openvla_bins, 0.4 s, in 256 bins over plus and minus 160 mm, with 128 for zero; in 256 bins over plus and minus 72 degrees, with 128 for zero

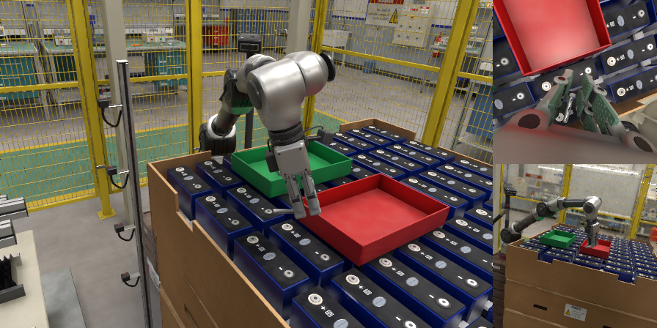R 119 81 722, 29 87 40, -6 43 -90, 18. Camera 678, 4 -91 -42

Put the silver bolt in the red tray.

186 117 145 126 152 140 3
